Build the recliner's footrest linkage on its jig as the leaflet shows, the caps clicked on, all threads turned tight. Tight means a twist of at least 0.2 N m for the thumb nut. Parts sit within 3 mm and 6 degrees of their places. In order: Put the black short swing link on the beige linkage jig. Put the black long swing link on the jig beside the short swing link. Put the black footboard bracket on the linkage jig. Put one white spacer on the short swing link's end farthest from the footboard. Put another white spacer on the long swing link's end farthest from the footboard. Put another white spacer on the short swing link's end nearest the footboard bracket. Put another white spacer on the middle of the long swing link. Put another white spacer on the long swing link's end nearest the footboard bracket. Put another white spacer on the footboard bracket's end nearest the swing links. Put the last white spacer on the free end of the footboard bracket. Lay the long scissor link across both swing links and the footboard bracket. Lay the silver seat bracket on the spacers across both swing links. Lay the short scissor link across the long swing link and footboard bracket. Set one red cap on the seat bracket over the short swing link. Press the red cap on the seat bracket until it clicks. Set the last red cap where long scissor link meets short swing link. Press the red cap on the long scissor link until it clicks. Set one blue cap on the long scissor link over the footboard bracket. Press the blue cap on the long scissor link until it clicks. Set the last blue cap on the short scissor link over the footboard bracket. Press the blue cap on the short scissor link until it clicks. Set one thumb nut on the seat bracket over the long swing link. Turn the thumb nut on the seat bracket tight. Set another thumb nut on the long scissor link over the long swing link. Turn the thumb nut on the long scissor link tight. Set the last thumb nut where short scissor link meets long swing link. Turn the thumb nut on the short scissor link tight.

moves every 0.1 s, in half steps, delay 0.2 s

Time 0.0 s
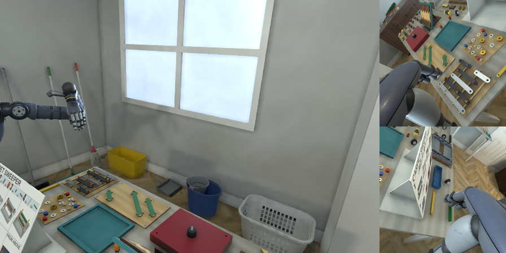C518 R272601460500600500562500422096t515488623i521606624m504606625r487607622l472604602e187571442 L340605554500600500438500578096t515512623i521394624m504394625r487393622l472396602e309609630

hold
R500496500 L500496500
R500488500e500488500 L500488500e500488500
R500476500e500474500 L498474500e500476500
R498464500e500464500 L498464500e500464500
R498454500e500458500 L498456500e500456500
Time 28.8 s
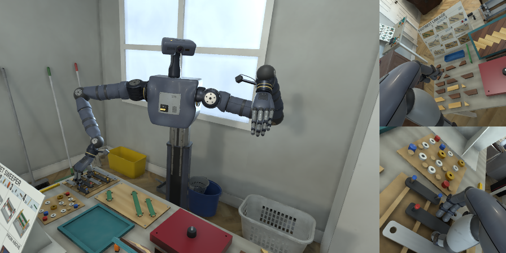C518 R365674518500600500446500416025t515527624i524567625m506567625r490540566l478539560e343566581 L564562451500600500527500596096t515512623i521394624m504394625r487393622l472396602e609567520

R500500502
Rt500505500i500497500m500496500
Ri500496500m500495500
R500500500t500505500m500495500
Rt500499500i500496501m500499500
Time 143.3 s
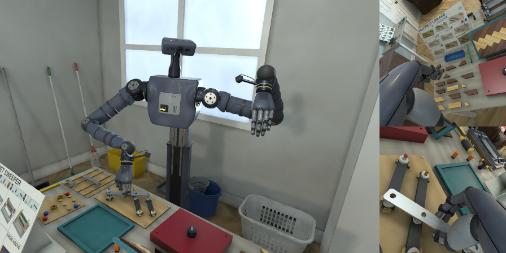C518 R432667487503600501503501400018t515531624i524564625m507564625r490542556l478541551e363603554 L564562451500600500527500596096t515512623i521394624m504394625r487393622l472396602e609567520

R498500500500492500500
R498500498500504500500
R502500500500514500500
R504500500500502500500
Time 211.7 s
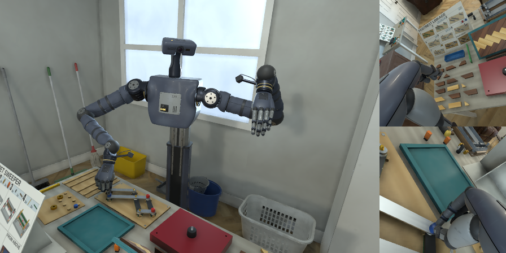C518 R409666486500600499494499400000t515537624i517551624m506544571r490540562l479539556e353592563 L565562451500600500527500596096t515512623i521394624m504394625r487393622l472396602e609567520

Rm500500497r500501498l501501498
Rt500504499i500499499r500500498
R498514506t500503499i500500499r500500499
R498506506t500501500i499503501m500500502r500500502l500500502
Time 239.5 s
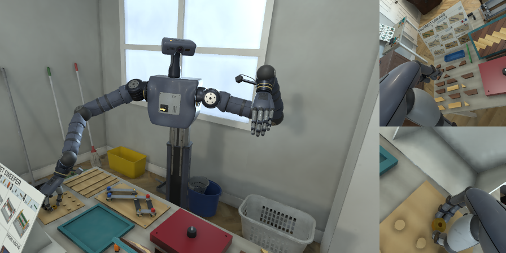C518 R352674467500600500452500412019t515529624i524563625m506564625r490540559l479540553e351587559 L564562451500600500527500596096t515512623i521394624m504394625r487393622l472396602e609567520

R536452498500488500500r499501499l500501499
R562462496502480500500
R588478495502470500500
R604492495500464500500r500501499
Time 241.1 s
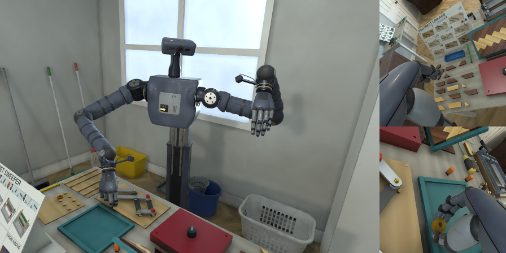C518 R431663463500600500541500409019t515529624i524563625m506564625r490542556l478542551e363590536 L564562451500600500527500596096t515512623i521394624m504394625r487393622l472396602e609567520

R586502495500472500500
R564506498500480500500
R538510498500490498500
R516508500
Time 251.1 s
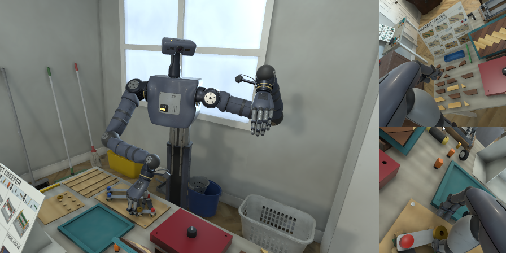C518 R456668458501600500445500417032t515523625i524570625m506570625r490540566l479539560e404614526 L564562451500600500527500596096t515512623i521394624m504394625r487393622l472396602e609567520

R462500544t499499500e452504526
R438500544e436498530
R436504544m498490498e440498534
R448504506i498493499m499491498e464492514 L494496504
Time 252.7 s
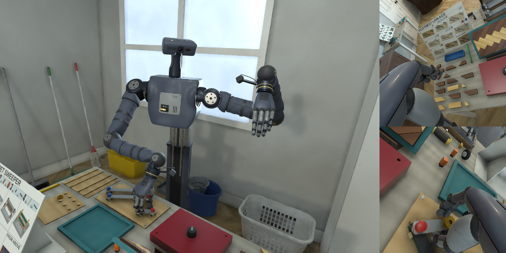C518 R454668465501600499445499416036t516524624i524572626m508579627r490540566l479539560e397615531 L565562450500600500527500596096t515512623i521394624m504394625r487393622l472396602e609567520

R466500460i498491499m500498500
R502500448i500498500
R536500460i500501500m500501501e538494468
R542500466m500501500e544494468
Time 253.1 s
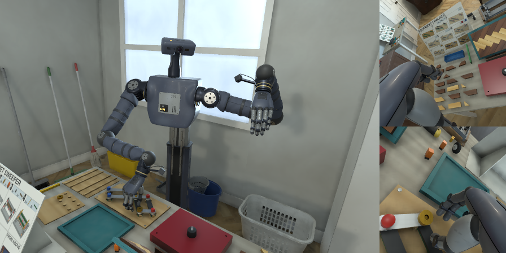C518 R445668463501600500444500417030t515524624i523568625m506569625r490540566l479539560e394614531 L564561451500600500528500596096t515512623i521394624m504394625r487393622l472396602e609567520

R542498470i500501500e544496472
R548498498t508509500
R550500530t507510499
R512500542t506509499
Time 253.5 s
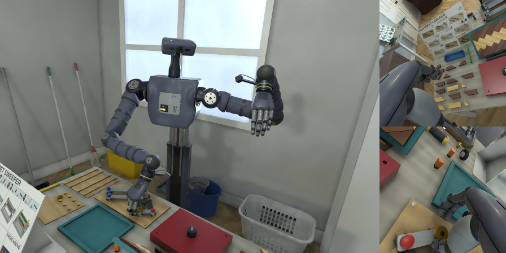C518 R454668457500600500445500417038t511517625i524570625m506570625r490540566l479539560e403613526 L564562451500600500528500596096t515512623i521394624m504394625r487393622l472396602e609567520

R464500542t501502499
R438502546t498499500e438500534
R432504545t498497500m498491498
R440506510m498487497 L494496506
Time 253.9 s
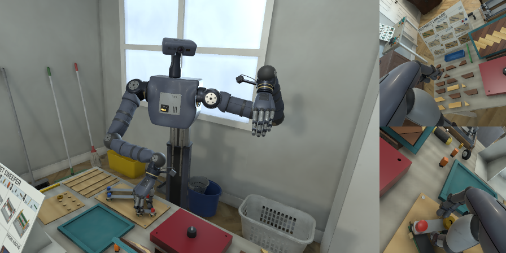C518 R455668464501600499445499416034t517526624i524570625m509580627r490540566l479539560e397615531 L565562450500600500527500596096t515512623i521394624m504394625r487393622l472396602e609567520

R454502468i496490499m499495499
R476498460m499500500
R496500480i500499500m500502501
Ri501501500 L504502498
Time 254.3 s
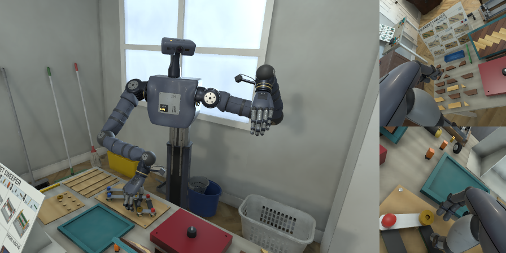C518 R444668463501600499445500417030t516524624i523569625m506568625r490540566l479539560e392613532 L564561451500600500528500596096t515512623i521394624m504394625r487393622l472396602e609567520

hold
hold
hold
R500502502
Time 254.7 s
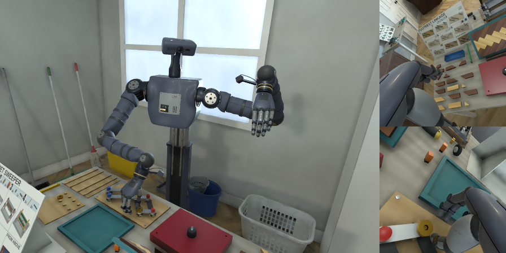C518 R444668462501600500445500417031t516524624i524570625m506569625r490540566l479539560e393613531 L564562451500600500527500596096t515512623i521394624m504394625r487393622l472396602e609567520

R500502502
hold
R498500500
hold
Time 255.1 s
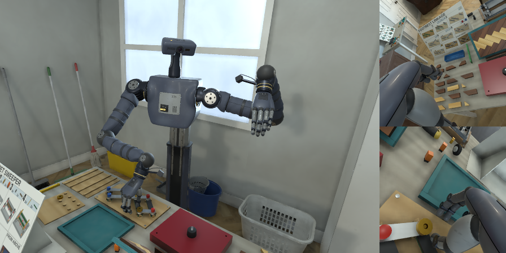C518 R444668462501600500445500417031t516524624i524570625m506569625r490540566l479539560e392613532 L564562451500600500527500596096t515512623i521394624m504394625r487393622l472396602e609567520

hold
R522500488
R542500478e540498472
R544500468e544494466
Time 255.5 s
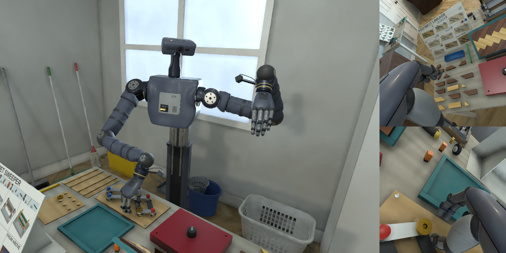C518 R446669461501600500445500417031t515524624i524570625m506570625r490540566l479539560e394613531 L564562451500600500527500596096t515512623i521394624m504394625r487393622l472396602e609567520

R542498468500500500500
R556496496t512506501
R558498526t515511501
R512502544t505505500 L502502498
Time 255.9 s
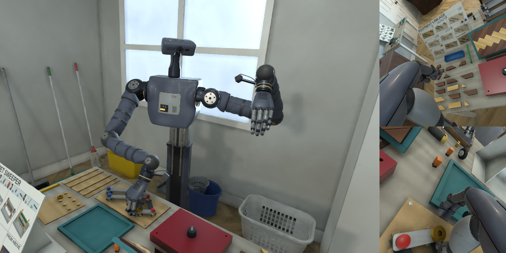C518 R453668457500600500445500417037t509517624i524570625m506570625r490540566l479539560e403613526 L564561451500600500528500596096t515512623i521394624m504394625r487393622l472396602e609567520

R464502540
R452502516t498499500
R460506496502500502500t497498500m498492498
R482500492500488500500m499493498e478486496 L496498502
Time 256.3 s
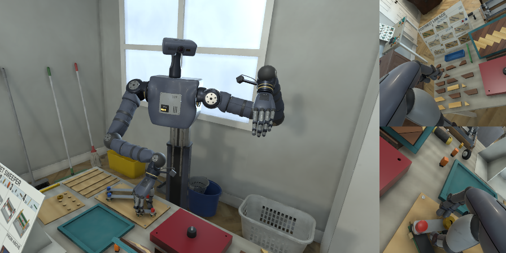C518 R455668464500600500445500416033t518526624i524570625m508577627r490540566l479539560e399615530 L565562451500600500527500596096t515512623i521394624m504394625r487393622l472396602e609567520

R494498496500476500500m500498499
R502500500500470500500 L504502498
R500500500500468500500m500501500
R498500500500468500500 L498498502
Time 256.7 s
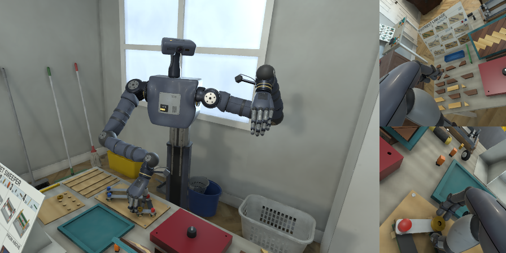C518 R452669463500600500458500409031t515524624i524570625m506569625r490540566l479539560e394612530 L564562451500600500528500596096t515512623i521394624m504394625r487393622l472396602e609567520

R498500502500464500500
R500500502500442500500e450468502
R498500500500418500500
R498498500500408498500
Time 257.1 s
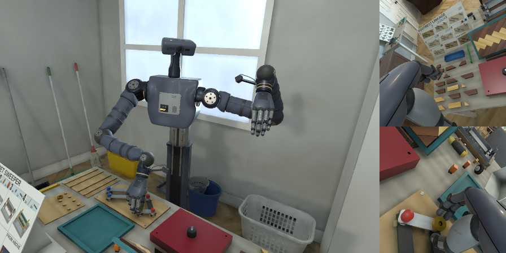C518 R452669463500600500483500402031t515524624i524570625m506570625r490540566l479539560e386608530 L564562451500600500527500596096t515512623i521394624m504394625r487393622l472396602e609567520

R498498500500412498500e450434482
R496498498500444498500
hold
hold
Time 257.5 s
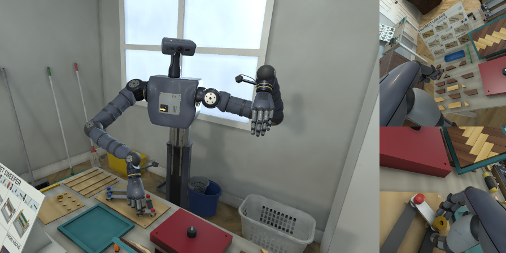C518 R451669463499600500544500410031t515524624i524570625m506570625r490540566l479539560e376596527 L564562451500600500527500596096t515512623i521394624m504394625r487393622l472396602e609567520

Rt500504500i500496500m500497500
Rt500505500i500495500m500496500
Rt500505500i500495500m500496500
Rt500504500i500499500m500496500
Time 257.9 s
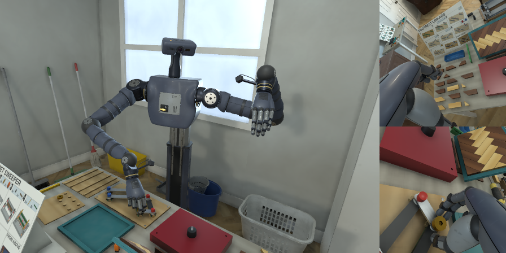C518 R451669463500600500547500412027t515526624i524568625m506568625r490540566l479539560e376596527 L564562451500600500527500596096t515512623i521394624m504394625r487393622l472396602e609567520

Rt500504500m500501500
Rt500499500i499498500m500501500
Rt501512496i499491498m500494498r500500499l500500499
Rt503525490i498484495m499486494r500500497l500500497
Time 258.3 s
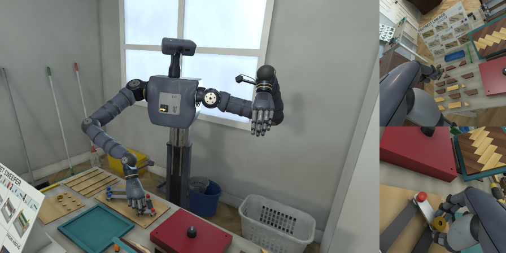C518 R451668463500600500547500412023t515529625i524568626m506567625r490540566l479539560e376596527 L564562451500600500527500596096t515512623i521394624m504394625r487393622l472396602e609567520

R500500502500502500500t504534485i497479493m499482493l501500497 L500500500
R502500502500514500500m499485493r500500497
R504500502500528500500i497478492m500487494r500500497l501501497
R502500502500534500500t503532485
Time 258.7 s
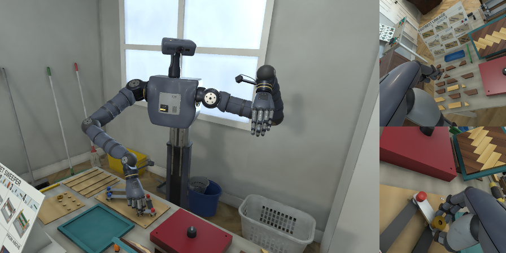C518 R451669463500600500543500410017t516532624i524566626m505562624r490540563l479539557e376597528 L564562451500600500527500596096t515512623i521394624m504394625r487393622l472396602e609567520

R502500502500536500500r500500497l500500498
R502500502500536500500i496481493m500486494r500500497l500500498
R500500502500536500500
R500500502500536502500t510531486m500484493r500501498l500501498e524518498
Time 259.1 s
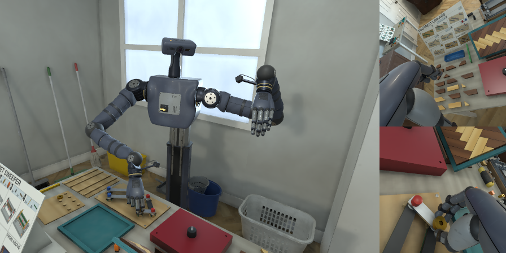C518 R452669463501600500518500402015t510534623i525564625m505564624r490540559l479539554e380604531 L564562451500600500527500596096t515512623i521394624m504394625r487393622l472396602e609567520

R500500502502536502500
R500500502502536500500t514530486r499501498l500501499
R500500502500538500500
R502500502500538502500
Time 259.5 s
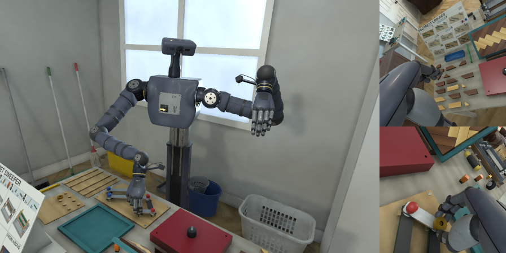C518 R452669463501600500491500400015t508534623i524564625m506564624r490541557l479541552e385608531 L564562451500600500527500596096t515512623i521394624m504394625r487393622l472396602e609567520

R504500502502536502500t515530486i497481493r500502499l500501499
R504500502502536500500
R506498502500536500500t517530486i496480492m499487494
R506498500500536500500e536510490
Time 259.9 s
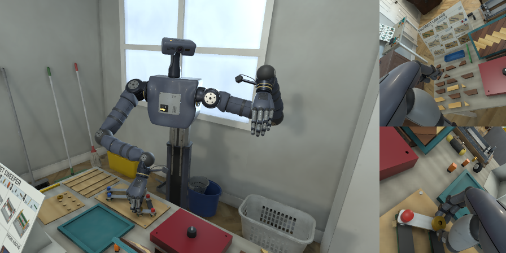C518 R451669463500600500464500407012t508535622i525564625m506561623r490543556l478542551e392612531 L564562451500600500528500596096t515512623i521394624m504394625r487393622l472396602e609567520

R506500500500536500500
R506500498500536500500t519530486i496479492m501490496
R506498498502534500500
R508498500500520500500
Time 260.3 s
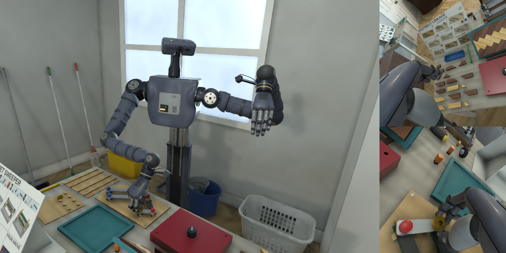C518 R451669463500600500441500419011t508536622i524565625m505559623r490543556l478542551e399615530 L564562451500600500527500596096t515512623i521394624m504394625r487393622l472396602e609567520

Rt517528486i497477491m500496498
R512498494500500500500t517527486i497476490m500501501
hold
R512498492500500498500t513520491i499481493
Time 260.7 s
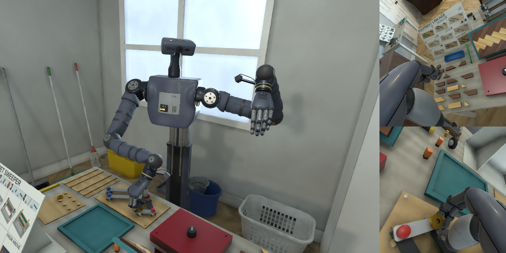C518 R451669464499600500433500425006t510539622i522566626m506553621r490543556l478542551e402616530 L564562451500600500528500596096t515512623i521394624m504394625r487393622l472396602e609567520

Rt505507498i500493499m500500499
Rt500499500i500501500
Rt500498500i499502500m500502500
R510498494t501497500i499503499m500503500
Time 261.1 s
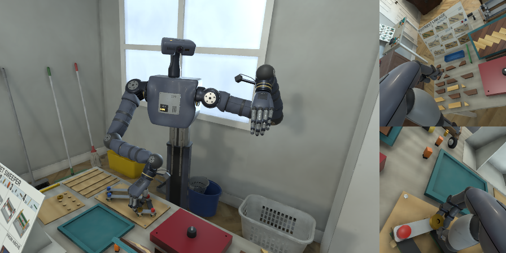C518 R451669464500600500433500426008t509537622i523567626m506553620r490543556l478542551e402616529 L564562451500600500527500596096t515512623i521394624m504394625r487393622l472396602e609567520

Rt502496500i499504500m500505501
Rt504489502i501506500m501513504r500498504l500498504
Rt505488502i502503500m501517505r500499504l500499503
Rt504492502i502499500m502520506r500498507l501498506
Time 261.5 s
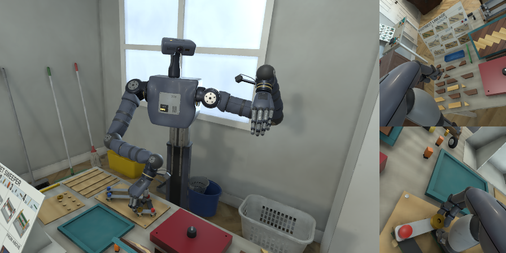C518 R451669464500600501433500426021t511529623i522573626m505557621r490542558l478540553e403616529 L564562451500600500527500596096t515512623i521394624m504394625r487393622l472396602e609567520

Ri501496500m502518505
R500500498500496500500m500504501r500499505l500500503
R496500500500484500500m499496499r500500502l500500502
R494500502500472500500m499493499r500500502l500500502 L496498502
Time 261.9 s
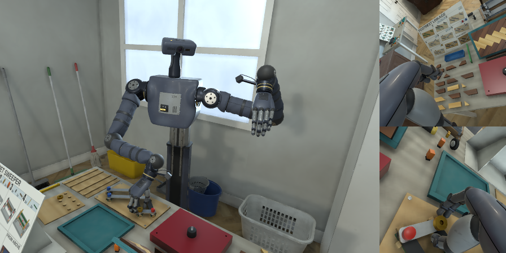C518 R452669463500600500435500424034t514524624i524570626m507576626r490540565l478540558e403616529 L565562451500600500527500596096t515512623i521394624m504394625r487393622l472396602e609567520

R496498502500466500500e462486502
R498498500500464500500
R498500500500464500500
R500500500500458500500 L502500502
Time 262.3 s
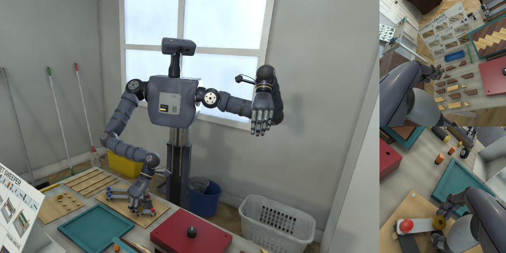C518 R451669463500600500454500411031t514524624i524570626m506570625r490540566l478539559e395613530 L564562451500600500527500596096t515512623i521394624m504394625r487393622l472396602e609567520

R500498500500434498500e440466504
R498498500500408498500
R496500500500396500500e426434493
R498500500500400498500
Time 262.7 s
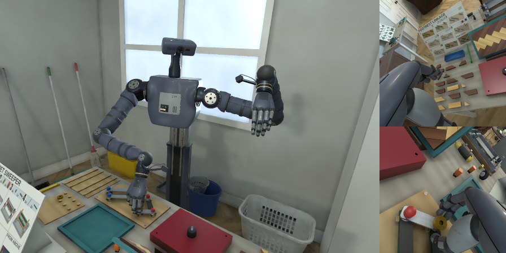C518 R452669463500600500501500400031t514524624i524570626m506570625r490540566l478539559e383606530 L564562451500600500527500596096t515512623i521394624m504394625r487393622l472396602e609567520

R498498498500438498500
R498498498500478498500
L502500500
Rt501504500i500495500m500496500
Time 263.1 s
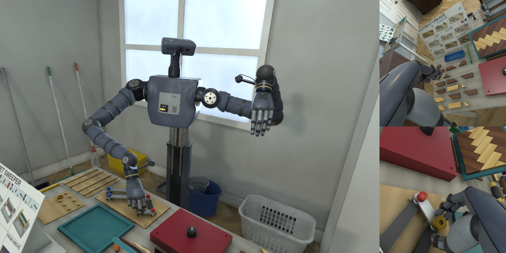C518 R451669463500600500548500412031t514524624i524570626m506570625r490540566l478539559e376596528 L564562451500600500527500596096t515512623i521394624m504394625r487393622l472396602e609567520

Rt501505500i500494500m500495500
Ri500498500m500495500
Rt500504500m500494500
Rt500504500i500500499m500499500
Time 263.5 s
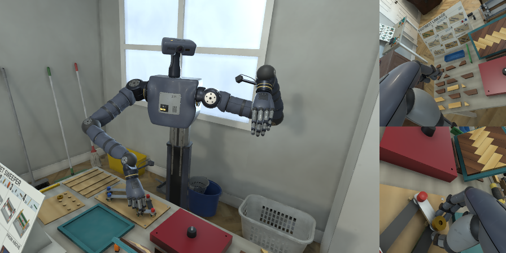C518 R451669462500600500548500412024t515528624i524567626m506566626r490540566l478539559e376596528 L564562451500600500527500596096t515512623i521394624m504394625r487393622l472396602e609567520

R500500502t500504500
Rt501511497i499492498m500492497r500500499l501500499
Rt502524491i498484496m500485494r500500497l501500497
R500500502500502500500t504533484i497478493m499480490
R502500504500514500500m499481491r500500497l500500497
R504500504500528500500t505533485i497479493m499481491r500500497l500500498
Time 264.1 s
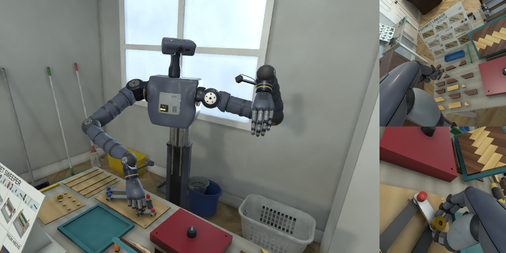C518 R451669462500600500547500412019t515531624i524567626m507564626r490540564l479539557e376597528 L564562451500600500527500596096t515512623i521394624m504394625r487393622l472396602e609567520

R506498504500536498500t507530486i497478492m500485493l501501498
R506498504500538500500t509530486r500500497l501501498
R504500504500536500500e520524504
R506500506500536500500t512530486r500501497l500500498
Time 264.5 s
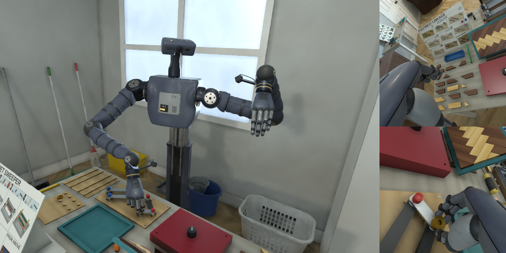C518 R451669462500600500524500403013t509535623i527564625m507561624r490540560l479540554e379603531 L564562451500600500527500596096t515512623i521394624m504394625r487393622l472396602e609567520

R506500506500536500500
R506500504502536500500t516530486l500501498
R506500504502538500500t517530486i493481492m498483492r499501498l500501499
R504498504500538500500t520530486
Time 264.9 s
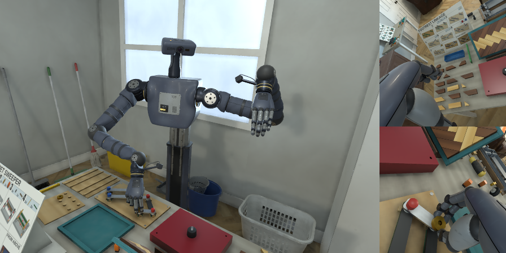C518 R451669463500600499502499400011t506536622i528563625m507562625r490541558l479540552e384607531 L564562451500600500527500596096t515512623i521394624m504394625r487393622l472396602e609567520

R504498504500538500500e532516494
R506500504502536500500t522530485i495479492r500502499l500501499
R514498502500522500500t510529487i497478493m501492497
hold
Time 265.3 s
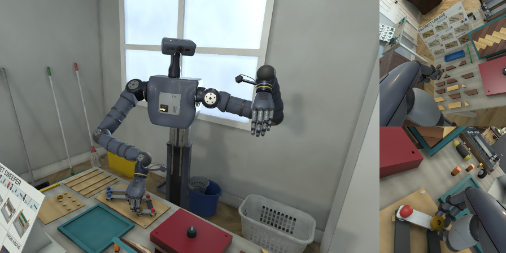C518 R450669463500600500471500404004t509539621i524565625m505550620r490542556l478542551e389611531 L564562451500600500528500596096t515512623i521394624m504394625r487393622l472396602e609567520

R514498500
Rt512524488i494477492m499491496
Rt512523489i494480493
Rt511513495i494483494m499497498r500499502l501499502
